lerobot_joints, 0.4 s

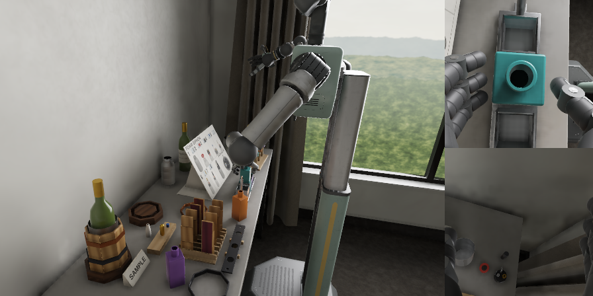R joints 103 133 -69 141 -58 2 171, 379 -525 1372, 86 -9 -50, 14 -90 41, 126, tips 0 -75 145, 23 74 147, 0 74 147, -23 74 147. L joints 36 32 -84 109 -41 -29 134, 310 -69 894, -1 -58 -82, -100 1 0, 65, tips 0 42 145, 23 -40 147, 0 -40 147, -23 -41 147. Torso joints 916. Base. Camera 121 1274 1533, 22 -91 -36, -97 -24 3
{"right_j1.pos": 102.7, "right_j2.pos": 132.5, "right_j3.pos": -68.6, "right_j4.pos": 140.7, "right_j5.pos": -58.0, "right_j6.pos": 1.7, "right_j7.pos": 170.9, "right_grip.pos": 100, "right_thumb_x.pos": 0.0, "right_thumb_y.pos": -75.3, "right_thumb_z.pos": 145.1, "right_index_x.pos": 23.0, "right_index_y.pos": 73.6, "right_index_z.pos": 146.7, "right_middle_x.pos": 0.0, "right_middle_y.pos": 73.6, "right_middle_z.pos": 146.7, "right_ring_x.pos": -23.0, "right_ring_y.pos": 73.6, "right_ring_z.pos": 146.7, "left_j1.pos": 36.3, "left_j2.pos": 32.0, "left_j3.pos": -83.8, "left_j4.pos": 108.8, "left_j5.pos": -41.2, "left_j6.pos": -29.2, "left_j7.pos": 133.5, "left_grip.pos": 51, "left_thumb_x.pos": 0.0, "left_thumb_y.pos": 42.0, "left_thumb_z.pos": 145.0, "left_index_x.pos": 23.0, "left_index_y.pos": -40.5, "left_index_z.pos": 146.8, "left_middle_x.pos": 0.0, "left_middle_y.pos": -40.5, "left_middle_z.pos": 146.8, "left_ring_x.pos": -23.0, "left_ring_y.pos": -40.5, "left_ring_z.pos": 146.7, "t1.pos": 916.4, "forward.pos": 0.0, "left.pos": 0.0, "turn_left.pos": 0.0}

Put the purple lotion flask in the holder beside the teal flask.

{"right_j1.pos": 102.7, "right_j2.pos": 132.5, "right_j3.pos": -68.6, "right_j4.pos": 140.8, "right_j5.pos": -58.0, "right_j6.pos": 1.7, "right_j7.pos": 170.9, "right_grip.pos": 100, "right_thumb_x.pos": 0.0, "right_thumb_y.pos": -75.3, "right_thumb_z.pos": 145.1, "right_index_x.pos": 23.0, "right_index_y.pos": 73.6, "right_index_z.pos": 146.8, "right_middle_x.pos": 0.0, "right_middle_y.pos": 73.6, "right_middle_z.pos": 146.8, "right_ring_x.pos": -23.0, "right_ring_y.pos": 73.6, "right_ring_z.pos": 146.8, "left_j1.pos": 37.7, "left_j2.pos": 43.6, "left_j3.pos": -79.5, "left_j4.pos": 120.8, "left_j5.pos": -45.7, "left_j6.pos": -28.4, "left_j7.pos": 140.1, "left_grip.pos": 61, "left_thumb_x.pos": 0.0, "left_thumb_y.pos": 48.1, "left_thumb_z.pos": 145.0, "left_index_x.pos": 23.0, "left_index_y.pos": -46.5, "left_index_z.pos": 146.8, "left_middle_x.pos": 0.0, "left_middle_y.pos": -46.5, "left_middle_z.pos": 146.8, "left_ring_x.pos": -23.0, "left_ring_y.pos": -45.2, "left_ring_z.pos": 146.7, "t1.pos": 916.4, "forward.pos": -0.1, "left.pos": -0.1, "turn_left.pos": 0.0}
